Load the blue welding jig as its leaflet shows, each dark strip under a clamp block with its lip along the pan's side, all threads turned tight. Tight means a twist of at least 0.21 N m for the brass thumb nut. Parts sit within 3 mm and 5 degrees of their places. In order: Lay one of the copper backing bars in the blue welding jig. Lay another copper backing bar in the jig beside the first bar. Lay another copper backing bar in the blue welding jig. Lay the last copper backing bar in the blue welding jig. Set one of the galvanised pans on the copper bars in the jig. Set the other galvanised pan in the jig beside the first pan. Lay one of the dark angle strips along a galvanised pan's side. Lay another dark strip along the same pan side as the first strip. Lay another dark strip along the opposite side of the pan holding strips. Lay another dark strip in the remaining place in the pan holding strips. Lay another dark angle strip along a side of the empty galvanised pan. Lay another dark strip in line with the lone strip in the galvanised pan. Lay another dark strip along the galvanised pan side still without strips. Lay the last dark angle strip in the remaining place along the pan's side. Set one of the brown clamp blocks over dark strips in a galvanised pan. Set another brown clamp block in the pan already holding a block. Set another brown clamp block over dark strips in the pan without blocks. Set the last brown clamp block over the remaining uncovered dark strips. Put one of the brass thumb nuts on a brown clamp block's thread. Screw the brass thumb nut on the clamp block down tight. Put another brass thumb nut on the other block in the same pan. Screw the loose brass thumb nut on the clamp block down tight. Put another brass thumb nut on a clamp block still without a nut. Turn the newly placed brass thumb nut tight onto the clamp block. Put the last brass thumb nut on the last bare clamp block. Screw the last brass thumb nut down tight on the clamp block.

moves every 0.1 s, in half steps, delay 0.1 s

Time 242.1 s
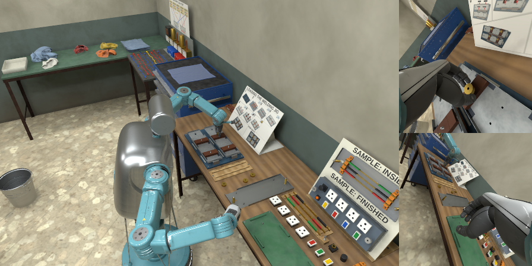C535 R523753444512597523542474587022t515529624i522565625m504565625e441729406 L519785649500600500514500401030t515476624i524431626m507431625e465723665

hold
Li500506500m500505500
Lt500496500i500501500m500506500
Lt500495499i500504499m500503499
Lt501483495i499510497m499508497
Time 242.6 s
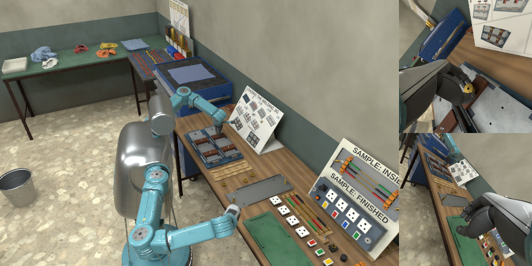C535 R523753444512597523542474587022t515529624i522565625m504565625e441729406 L519785649500600500514500401019t516471624i524436626m506436626e465723665

Lt502477492i498514496m499511495
Lm499511495
L500500500500526500500t502477492i498513496m499512495
L500500500500572500500
L498500500498608500500m500512495e414504543
L498500500498620500500t502476491i497513495
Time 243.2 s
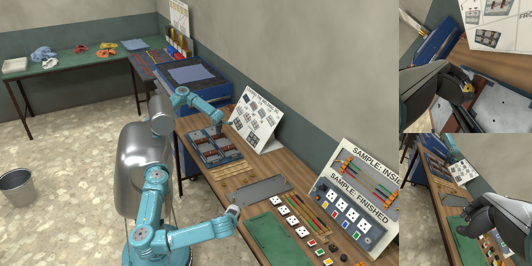C535 R523753444512597523542474587022t515529624i522565625m504565625e441729406 L519785649500600500481500402018t516470624i525437626m505436625e455723670

L500500500500622500500t502473489i497515494m500514494
L500500498500622498500t503470488i496517494m500515493
L498500498500616498500t503468487m499516493
L498500498498604498500
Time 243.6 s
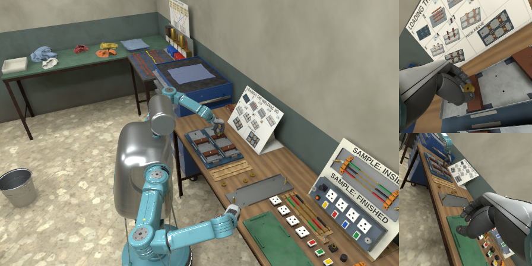C535 R523753445512597523542474587022t515529624i522565625m504565625e441729406 L519785649499600501412500452018t516470624i524437625m506436625e433729676

L500500500498596500500t503469487
L500500500498590500500
L500500500500586498500
L500500500500584498500
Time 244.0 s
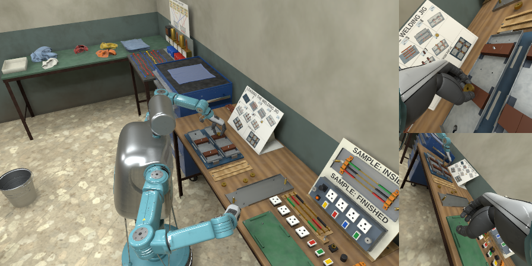C535 R523753445512597523542474587022t515529624i522565625m504565625e441729406 L519785649499600500402499519018t516469624i523437626m505436625e427731677

L500500500500586500500e533486501
L500500500500588500500
L500500500500594500500
L500500500500608500500
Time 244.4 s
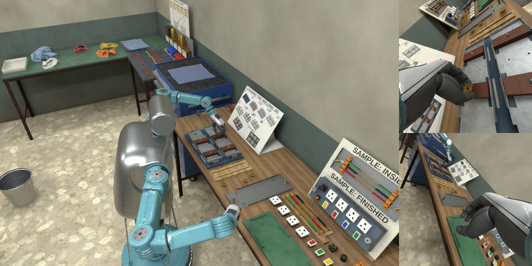C535 R523753444512597523542474587022t515529624i522565625m504565625e441729406 L519785649500600500431500573018t516469624i523437626m505437625e436728676

L500500498500618500500
L500500498500622500500
L500500498502622500500t502469487i498518493
L500500498502622500500e607496447
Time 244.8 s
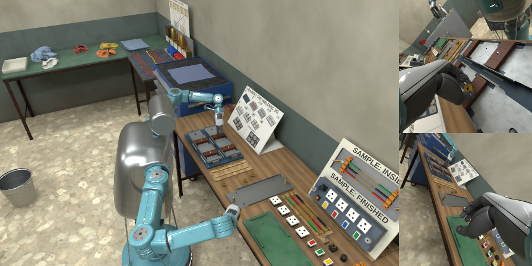C535 R523753445512597523542474587022t515529624i522565625m504565625e441729406 L519785650500600500509500600017t516470624i523437626m505437625e458728669

L500500498502622500500e592488444
L500500498502622500500
L498500498502616500500e556492458
L498500498502602502500
